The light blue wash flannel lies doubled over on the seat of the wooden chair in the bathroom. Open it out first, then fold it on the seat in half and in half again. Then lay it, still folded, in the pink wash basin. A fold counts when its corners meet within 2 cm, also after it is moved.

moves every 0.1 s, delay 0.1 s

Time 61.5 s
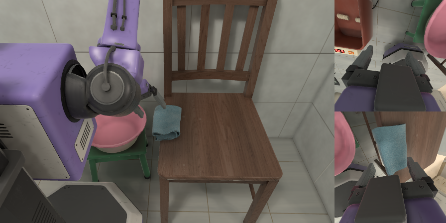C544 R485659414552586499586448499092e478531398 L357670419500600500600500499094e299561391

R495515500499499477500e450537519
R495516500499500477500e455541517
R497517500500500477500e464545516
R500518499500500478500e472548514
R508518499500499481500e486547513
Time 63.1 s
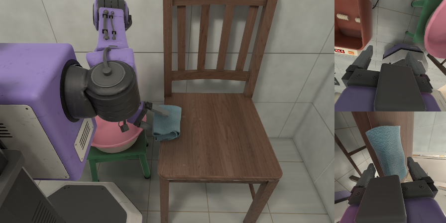C544 R493673413588547499547412499084e460565411 L357670419500600500600500499094e299561391

R500498500500500500460
R500498499500500500460
R500498499500500500492
R499500499500500500495
R499500500500500500494
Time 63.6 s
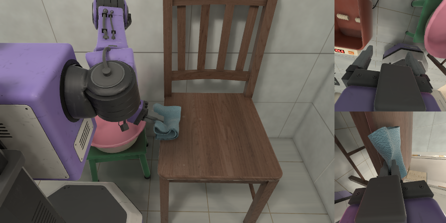C544 R493672413588547499547412499012e460564411 L357670419500600500600500499094e299561391

R499500500500500500495
R499500500500500501494
R500501500500500501495
hold
hold
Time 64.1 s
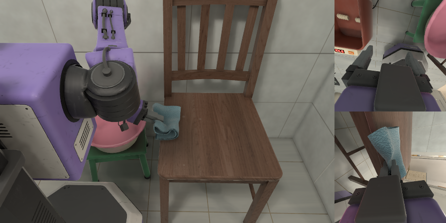C544 R493672413589547499547411500010e459564411 L357670419500600500600500499094e299561391

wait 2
R492489500500497505500
R483476501500494509500e507463493
R473463503500490514500e513446487
R465458506499487516500e517442483
R456466515499484514500e511454484
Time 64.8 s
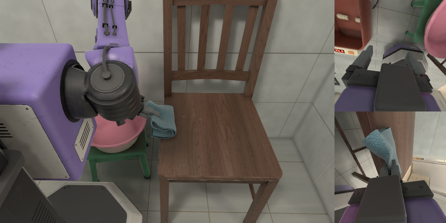C544 R487664414583556505556417504010e461554409 L357670419500600500600500499094e299561391

R449481525498482512500e504476490
R445500534498481509500e494499499
R445515539498481507500e488516505
R447528539498482506500e485530510
R450537538498483505500
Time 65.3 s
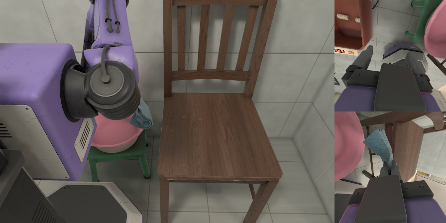C544 R466660425570568522564426521010e462545406 L357670419500600500600500499094e299561391

R453544535498484505500
R456549532498484505500e486551510
R459552530499485505500e496559510
R462553528499486504500e498561507
R468547524499488503500
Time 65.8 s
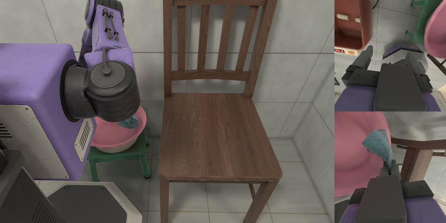C544 R447679439560572535562431537010e456564410 L357670419500600500600500499094e299561391

R475538519499490503500
R484524512
hold
hold
R500502500499499500500
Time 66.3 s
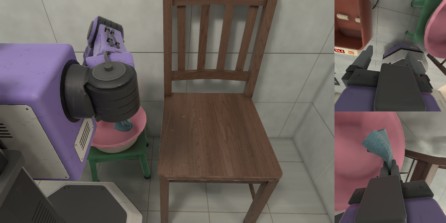C544 R439691445554574540560433543010e454579410 L357670419500600500600500499094e299561391

hold
R500500500
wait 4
R500512500e506515500
R501524500e506527498
R502535501e505539496
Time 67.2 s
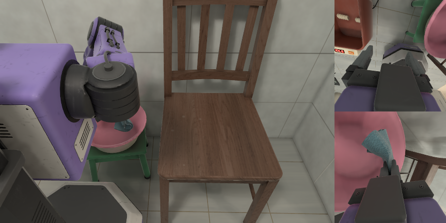C544 R439691445554574540560433544010e454581410 L357670419500600500600500499094e299561391

R501539500e500539492
R498539498499499502500e498536491
R493536495497499504500e497532491
R489530491495499506500
R484523489494499508500
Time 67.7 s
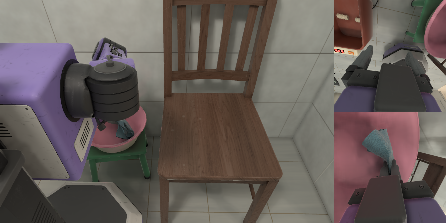C544 R439706445553575539561434545010e454596407 L357670419500600500600500499094e299561391

R483518488494499509500
R483516488494500509500
R485516489494500509500
R487516491494500508500
R490516492495500507500
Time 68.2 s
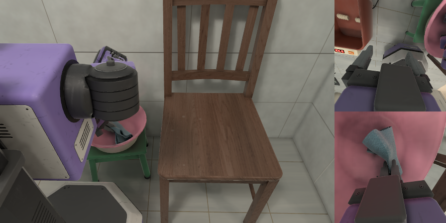C544 R432715440545583532567445550010e454601406 L357670419500600500600500499094e299561391

R492515494496500506500
R495511496497500505500
hold
hold
hold
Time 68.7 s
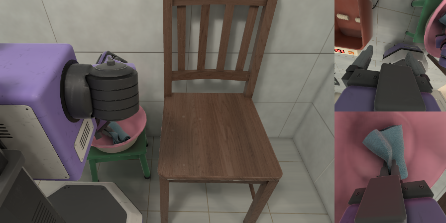C544 R429720438538588528571452552010e455604404 L357670419500600500600500499094e299561391

hold
R500501499499500501540
R499500499500500500500
R499499499
R498497499500500500500
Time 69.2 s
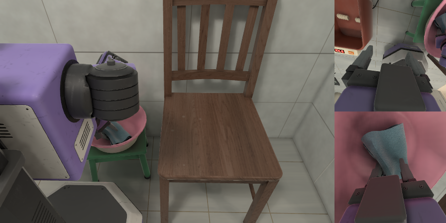C544 R429720438538588528571453553050e455604404 L357670419500600500600500499094e299561391

R498495498
R493487495499500501500
R488477492499500501507e503481508
R484466489499500502500e504472511
R483458487498500503514e507465513
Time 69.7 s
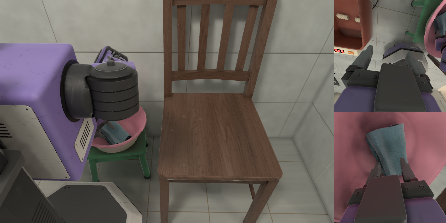C544 R426715436537589527571454553057e455601406 L357670419500600500600500499094e299561391

R483450488497500504500e508457513
R485444489496500504516e511452512
R487438491496501505500e515448510
R489436492496500505509e518450508 Le500500500
R491442493496500505500e519457505
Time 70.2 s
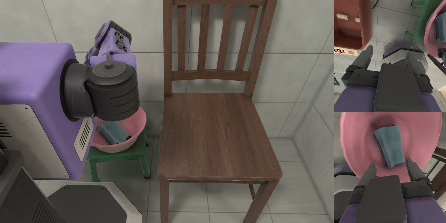C544 R420693431531592524574461555094e459583411 L357670419500600500600500499094e299561392

R494454495
R496470497498500502500
hold
hold
hold
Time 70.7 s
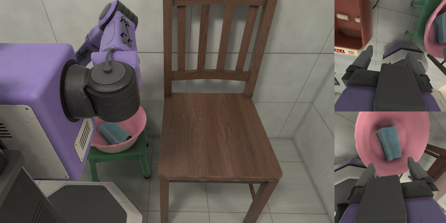C544 R418678430527594521575466556094e464570412 L357670419500600500600500499094e299561391

hold
hold
hold
hold
hold
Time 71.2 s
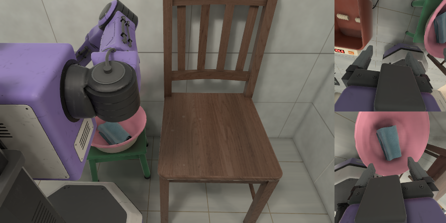C544 R418678430528594521575466556094e464570412 L357670419500600500600500499094e299561391

hold
hold
hold
hold
hold
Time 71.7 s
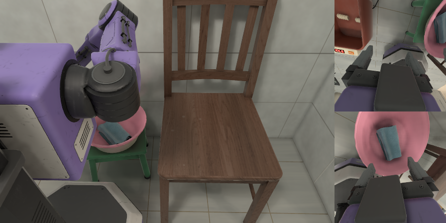C544 R418678430528594521575466556094e464570412 L357670419500600500600500499094e299561391

done
